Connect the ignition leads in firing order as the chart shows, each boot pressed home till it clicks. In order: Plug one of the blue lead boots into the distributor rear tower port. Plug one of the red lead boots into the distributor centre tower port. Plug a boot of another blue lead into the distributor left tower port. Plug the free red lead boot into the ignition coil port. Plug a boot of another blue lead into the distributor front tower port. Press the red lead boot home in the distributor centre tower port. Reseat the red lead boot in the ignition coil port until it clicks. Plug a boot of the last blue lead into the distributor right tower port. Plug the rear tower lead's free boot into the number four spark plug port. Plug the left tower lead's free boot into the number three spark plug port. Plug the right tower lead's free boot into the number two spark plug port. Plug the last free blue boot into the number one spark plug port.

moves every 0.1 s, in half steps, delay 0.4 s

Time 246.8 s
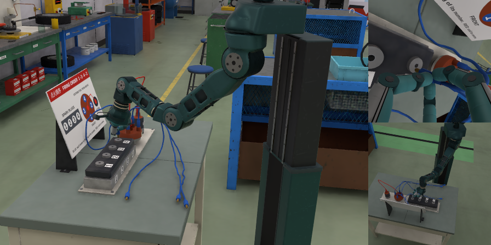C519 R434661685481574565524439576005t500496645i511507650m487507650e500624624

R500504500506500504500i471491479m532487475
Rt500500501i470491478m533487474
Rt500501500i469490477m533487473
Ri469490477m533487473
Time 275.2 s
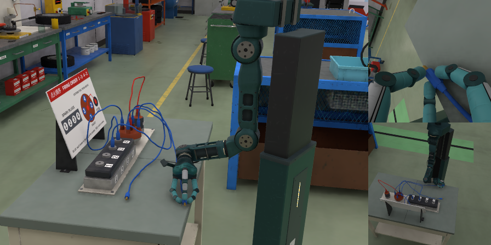C519 R507693599501556417499583556016t500485652i515509652m485508653e565650643

Rt500508496i480488487m521488486
R500504500
R500502500
Ri480489488
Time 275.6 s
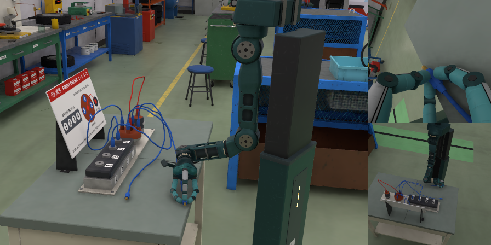C519 R507693599501556417499583556009t500493648i513508651m487508652e565650643

R500500500t500506496i481490488m520489487
R500496500t500505497m520489488
R500482500i481490489m520490488
R494464502503500501500i481490488m520489487
R478442510511498500500i481490488m520489487
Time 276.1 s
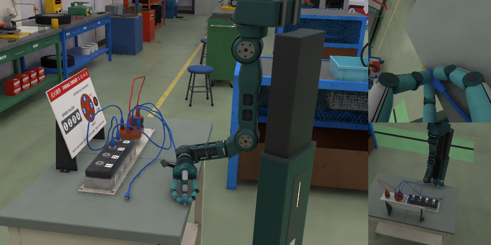C519 R507693599501556417500583556008t500493648i513508651m487507652e565650643

R459424520522498499500i481490488m520490487
R434418533532500499500i481490488m520490487
R415420541539504499500i481491488m521490487
R411422545539506499500i480491488m521490487
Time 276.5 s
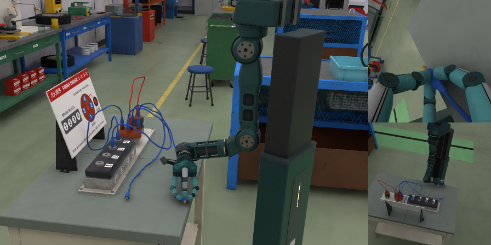C519 R506688599502558418499582558008t500493648i513508651m487508652e566650642

R413420546535508500500t500504498i480491488m521490487
R413420546536512502500i480491488m521490487
R414424548536514502500i480491488m521490487
R408436549538518501500i480491489m520491488
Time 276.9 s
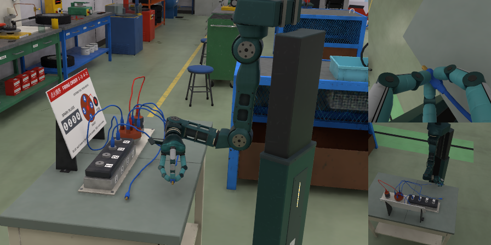C519 R491671607501576435501565576008t500493648i513508651m487507652e551650646

R400450550541522500500i481492489m520491488
R393470551543524499500i481492489m520491488
R391490550547526497500i480492489m521491488
R393510551552522495500t500504498i480492489m521491488
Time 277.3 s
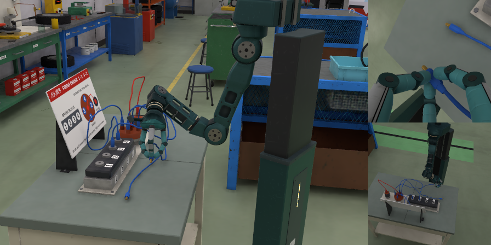C519 R471655619496591459508542591008t500493648i513508651m487507652e527644649

R402522551558518492500i480492489m521491488
R417526549562510488500i480492489m520492488
R431526547563504486500t500503498i481493489m520492488
R452532540560498487500i481493489m520492488
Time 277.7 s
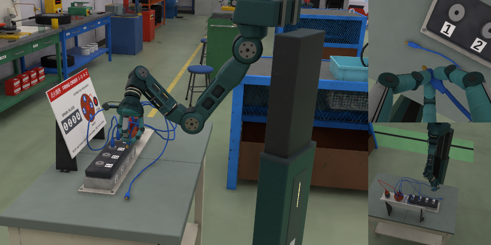C519 R451650629494599487524514596008t500493648i513508651m487507652e511635649

R468540531552492488500i481493489m520492488
R485544520532492493500i480493489m521492488
R497540508t500504498i479492488m522492487
R503528503503498501500i479492488m522492487
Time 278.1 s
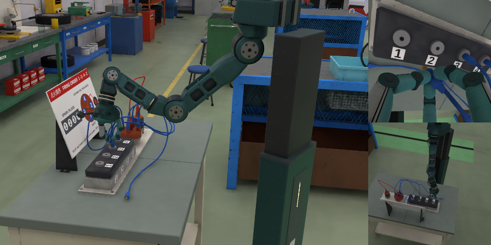C519 R431655643506593537532464588009t500493648i513508651m487508652e494619640

Ri479492488m522492486
Ri479493488m522492486
Ri479493488m522492487
Ri479493488m522492487
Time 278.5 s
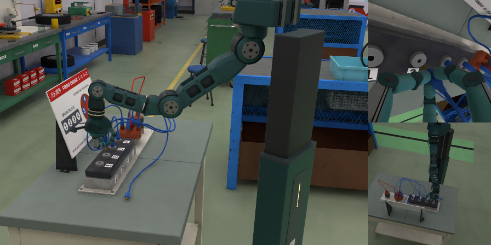C519 R428663647509584554527446580008t500493648i513508651m487508652e493617637

Ri479493488m522492487
R500502500i478493488m522492487
R500504500503500497500i478493488m522492487
R498506501506500493500i479493488m522492487
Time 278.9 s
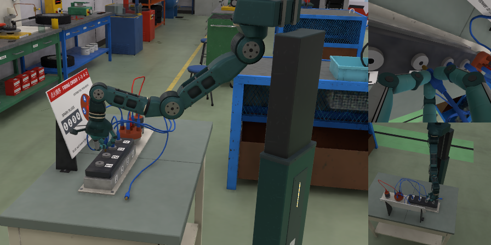C519 R428663647508584554527446580008t500493648i513508651m487507652e493618637

R498510501509500490500i479493488m522493487
R500512500509500490500i478493488m522493487
R502512499506498493500i478493487m522493486
R502514499503498497500i478493488m522493487
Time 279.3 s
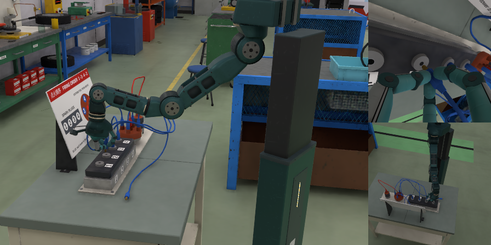C519 R428664647510583555526444579008t500493648i513508651m487507652e492616636

R500512500i478493488m522493487
R500510500i478493487m523492486
R500508500i478493487m523493486
Ri478493487m523493486
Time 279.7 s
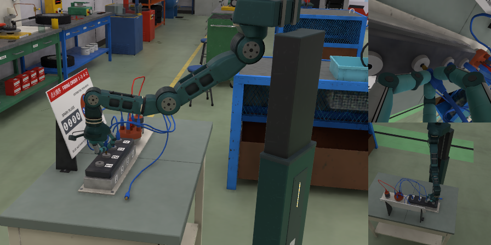C519 R428666647514579560522439576008t500493648i513508651m487507652e490613635

Rt500503499i478493488m523493487
Ri478493488m523493487
Ri478493488m523493487
Rt500502499i479494488m522493487
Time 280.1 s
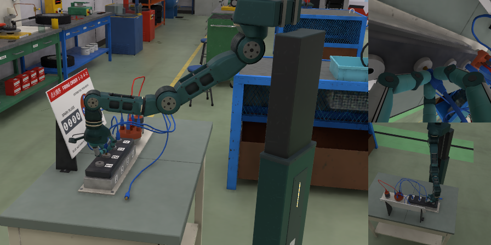C519 R428668647514579560521438576008t500493648i513508651m487507651e489612635

R501506502i479494489m522493487
R501508502t500501499i480494489m522494487
R501514502i480495489m522494488
R501518502i479494489m522494488
R501518502t500503499i477493487m524492486
R502522504i476492486m525491484
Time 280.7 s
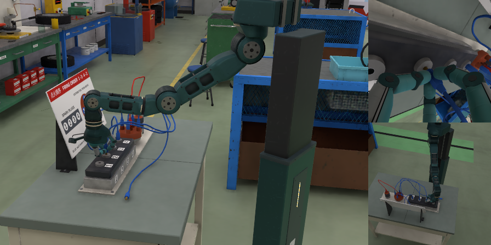C519 R428668647514579560521438576008t500493648i513508651m487507651e489612635

R502526504t500503499i476492486m525492485
R502528504i477493487m524493486
Rt500502499i477494487m524493486
Rt500506496i481489489m520489488
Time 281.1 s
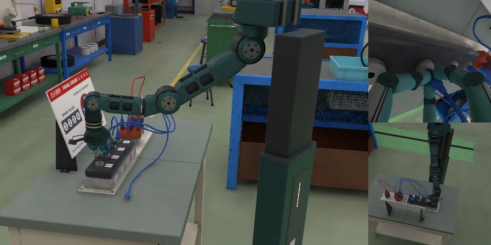C519 R428670647514579560522438576008t500493648i513508651m487507651e489612635

R501514502
R501504502i481489488m520488487
R501498502t500507496i480488487m521488486
R501494502i479488487
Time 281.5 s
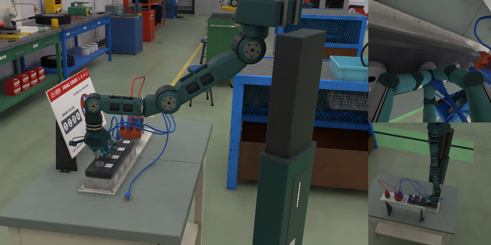C519 R428671647514578560522438575008t500494648i513508651m487507651e489612635

Rm522487486
R500494500
Rm521488486
Ri480488487
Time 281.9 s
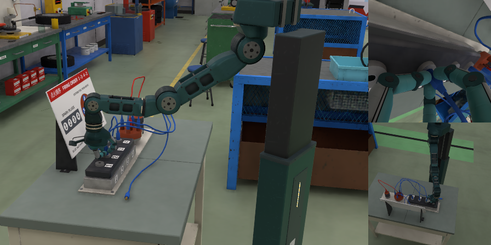C519 R428671647514579560521438576008t500494648i513508651m487507651e489613635

Rt500506497i483490490m518490489
R500498500t500502499i492496496m508495496
R500502500t500499500i501500500m499500500
Rt500499500
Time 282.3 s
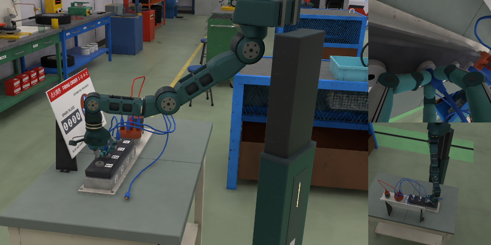C519 R428671647515579560521438576008t500494648i513508651m487508652e489613635

R500502500t500498500i501501500m499501500
Rt500498500i501501500
Rt500494501i504502500m497502500
Rt500491502i505503500m496503499
Rt500490503i503502501m495503500
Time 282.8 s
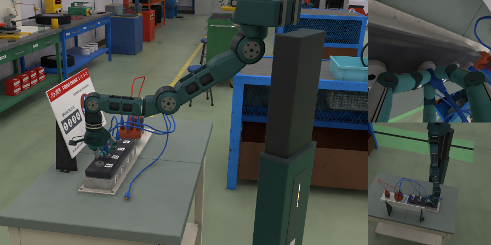C519 R428671647514579560521438576012t500492648i515509652m485509652e489612635

R498494490t500491503m497501500
R496484476500502500500t500489505
R498472451497504499500t500492503
R503460427490508498500i501501500m499501501
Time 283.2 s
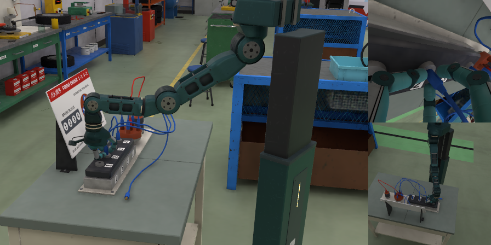C519 R428671647514579560521438576021t500487649i519511652m482510652e489612635

R524466409481514495500t500499500
R547480401470520491500
R563500403462518488500
R571518408454512485500
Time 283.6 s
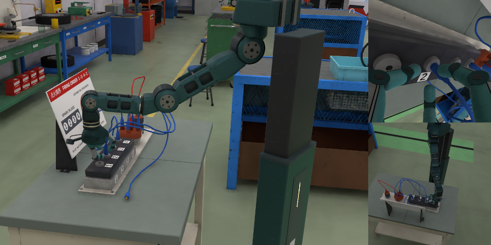C519 R428665637517581557523441577031t500475653i520511653m480512652e487609630

R569542418444500487500
R564564426433492492500
R554578438425490502500
R542580447419492513500
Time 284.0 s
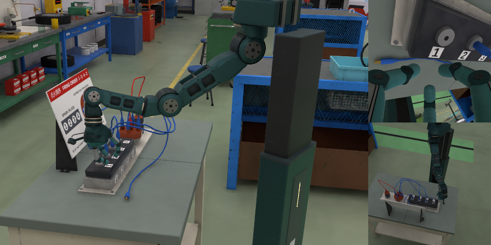C519 R441664615529591531529461587032t500475653i521512653m479512653e492615628

R532564462419502529500
R523546477421514539500
R520524500428524544500
R520508520433534546500
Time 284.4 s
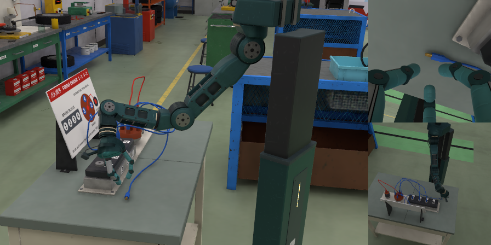C519 R452680599527595482522512597032t500475653i521512653m479512653e506631636

R512504543443536540500
R500510561457534532500
R492514556475522517500
R488518538490510507500
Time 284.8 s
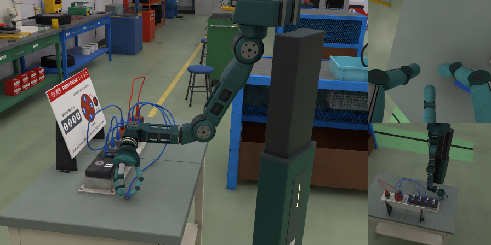C519 R455685596497578438522561576032t500475653i521512653m479512653e523642643

R491512519
R496506506
hold
hold
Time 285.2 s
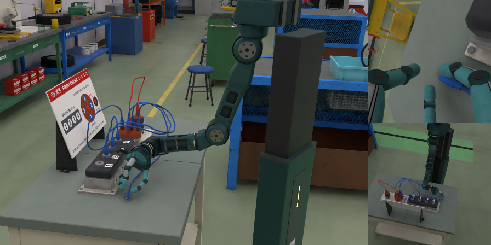C519 R454686607469556423520583552032t500475653i521512653m479512653e537647648

R504502498
R505506496500498500500
R505514496
R505522496
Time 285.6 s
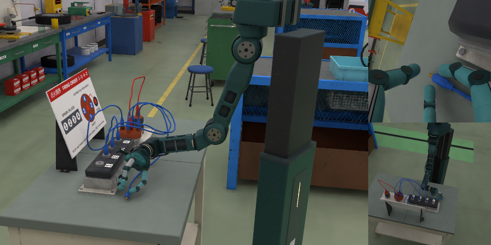C519 R454687607469556423520583552032t500475653i521512653m479512653e536647649

R504524498
R502520499t500504500i497499500m503498500
R500514500t500506500i493496500m505497500
Rt500506500i495497500m505497500
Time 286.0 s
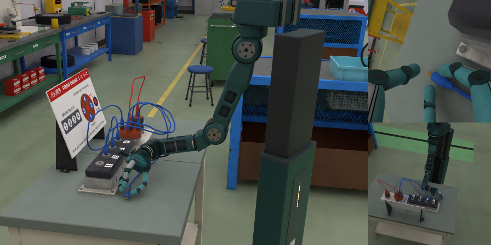C519 R455690607470556423520583552032t500475653i521512653m479512653e535647649

R498506501t500506500i496497500m505497500
R498506501t500502499i499499499m501499499
R500506500t500506497i491495496m508495496
R500508500501500497500t500512493i483490490m516491490
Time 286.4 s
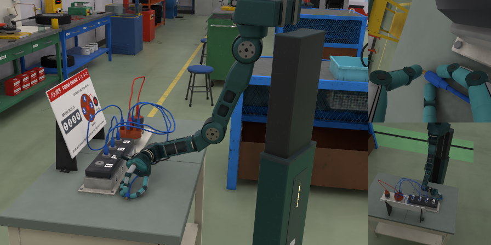C519 R455693607470555423520583552022t500481653i516509653m484509653e534646649

Rt500517490i476486484m524486484
Rt500515491i474485482m526485482
Rt500509494i474485481m526485481
Ri473485481m526485481
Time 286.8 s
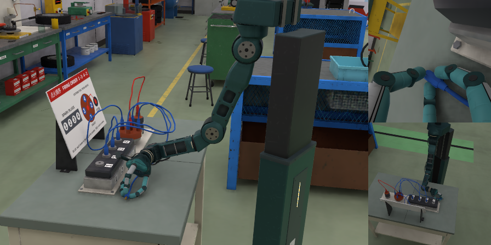C519 R455693607470555422520583552015t500486651i514508652m486508652e533646649

Rt500508495
R500502500
Ri473485481
R502498499i473485481m527485481
R504490494t500508496i473486481m526486481
R507478486503498501500i473486481m527486481
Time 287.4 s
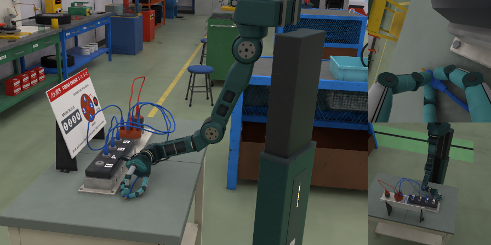C519 R455694607470556423520583552008t500494646i513508651m487508651e533646649

R508458477510498502500t500507496i473486481m527486481
R507442475519498503500i474486482m526486482
R493428490534498509500t500506496i475487482m525487482
R474416509551496513500t500506497i475487483m525487483
R456402524560492507500t500505497i475488483m525487483
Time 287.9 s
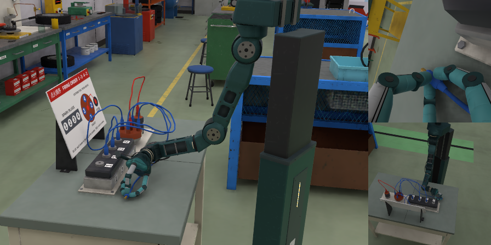C519 R456690605471557424520582554007t500495647i513508651m487508651e538647647

R444390533564490501500i475488483m525488483
R440394543567494493500i475488484m525488483
R441406550570500489500i475488484m525488483
R438434549570506489500i475488484m525488483
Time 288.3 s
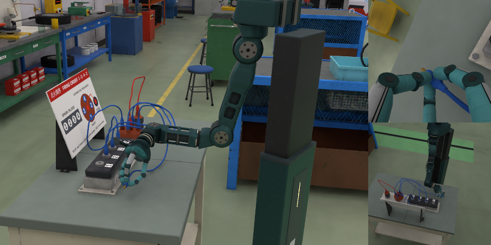C519 R453674604469576444513562577008t500494647i513508651m487508651e536647645

R436466543570510491500t500505497i475489484m525488483
R440496537570512491500i475489483m525488483
R448522531570510489500i475489483m525489483
R463542525562504488500i475489484m525489483
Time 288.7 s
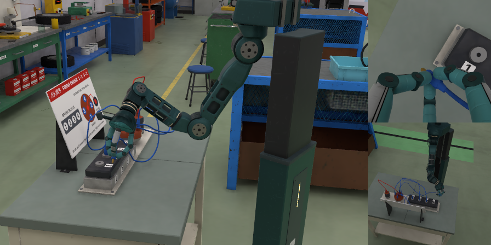C519 R440653615474596487513517598008t500494647i513508651m487508651e510634641

R476552519552500490500i475489484m525489483
R488552512533498496500i475489484m526489483
R498546505513498501500i475489484m526489483
R502528504i475489484m526489483
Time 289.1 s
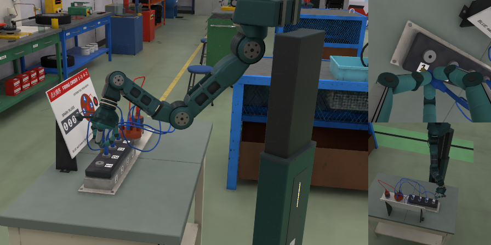C519 R429653624482593533520471594008t500494647i513508651m487508651e500625632

R501510502500498500500i475489484m526489483
R500504500t500504498i475490484m526489483
Ri474490484m526489483
Ri474490484m526489483
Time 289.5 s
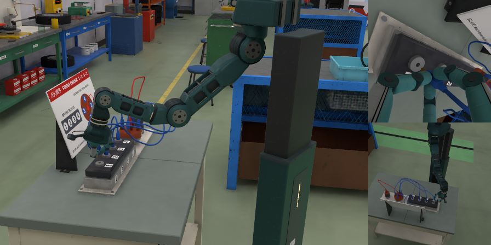C519 R426663627486582556519447583008t500494647i513508651m487508651e499622627

Ri474490484m526489483
Ri474490484m526490483
R501502502502500499500i474490484m526490483
R501504502504500498500i474490484m526490483
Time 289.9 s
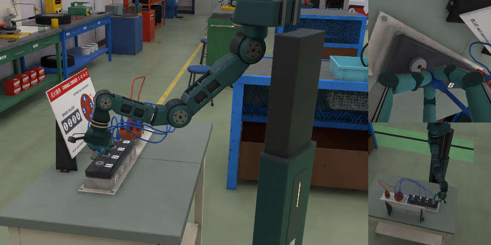C519 R425663627486582556518447583008t500494647i513508651m487508651e499622627

R500506500507500495500i474490484m526490483
R502508499510500493500i474490484m526490483
R502512499510500493500i474490483m526490482
R500514500508500494500i474490483m526490482
R500512500506500498500t500503498i474490483m527490482
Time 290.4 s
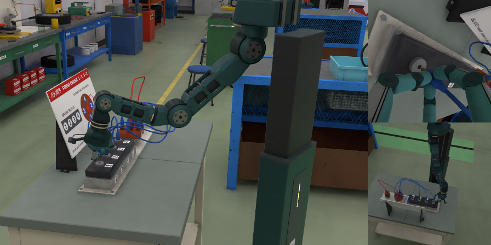C519 R426664628487581557517445582008t500494647i513508651m487508651e498621626

R500512500i474490483m527490482
R500510500i474490483m527490482
R501508502t500504498i473490482m527489481
Ri472490482m528489481
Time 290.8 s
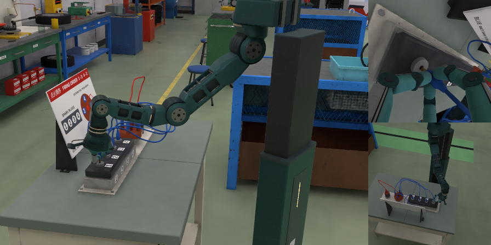C519 R426667628491578562515439578008t500494647i513508651m487508651e497619625

Ri472489482m528489480
Ri472489481m528489480
Ri472490481m528489481
Ri472490481m528489481
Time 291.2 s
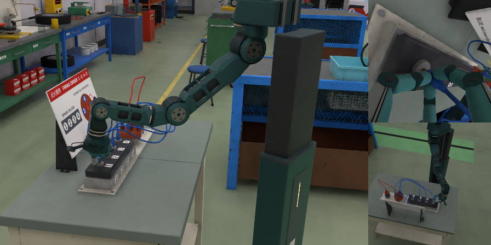C519 R426668628490577563515438577008t500494647i513508651m487508651e497619624

R501506502i472490481m528489481
R501508502i472490482m528489481
R501512502i472490482m528489481
R501516502i472490482m528489481
R501518502i472490482m528489481
R502522504i472490482m528489481
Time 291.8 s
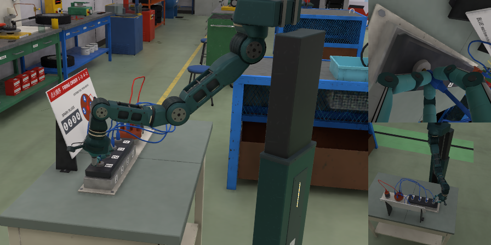C519 R426668628490577563515438577008t500494647i513507651m487508651e497619624

R502526504t500503499i471490481m528490481
R500528504i471490481m528489481
Ri472490482m529489480
Rt500508495i476486483m524486483
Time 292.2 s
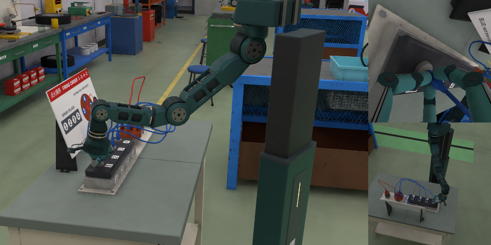C519 R426670627490577563515438577008t500494647i513507651m487508651e497619624

R499514503
R501504502
R501498502i475486483m525486483
R501494502m525485482
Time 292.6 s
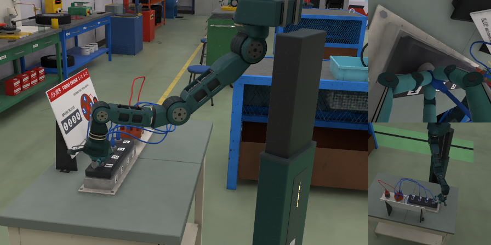C519 R426671627490577563515438577007t500494647i513508651m487508651e497619624

R501494502t500509495
hold
hold
R500498500t500505497i484491491m516491491
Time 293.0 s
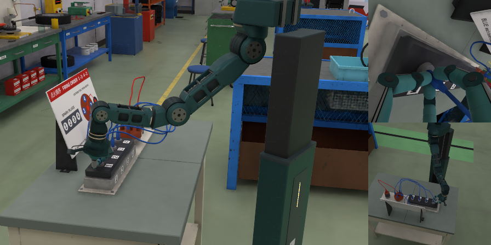C519 R426671628491577563515438577008t500494647i513507651m487508651e497620624

R502502499t500501500i497498499m503498499
Rt500499500i501500500m499500500
Rt500498500
R501502502t500497500i501500499m499501499
Rt500497500i501501499m498501499
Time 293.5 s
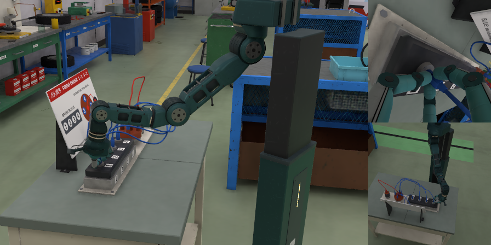C519 R426671628491577563515439577008t500494647i513508651m486508652e497620624

Rt500497500i502501499m497502499
R502500499i503501500
R502492490m499501500
R503480477i501500500
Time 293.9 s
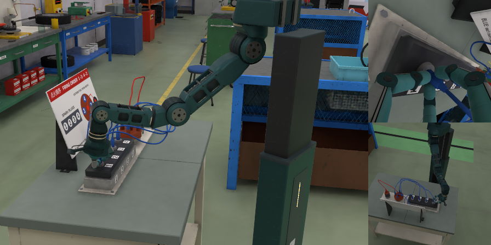C519 R426671628490577563515438577013t500492647i516509651m484509652e497620624

R505462456
R510446443503504501500t500495502i501501501m499501501
R517424445506514504500t500491504i502501501m498501501
R521406454509524507500t500490504i502501501m498501501
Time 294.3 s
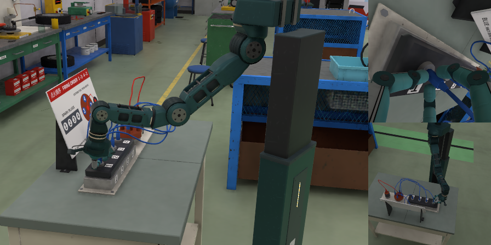C519 R426670626490577563515438577018t500489647i518510651m482510651e497619623

R524406465510526509500t500492503i502501501m498501501
R521418473508524509500
R515442480504516505500t500497501
R509466485
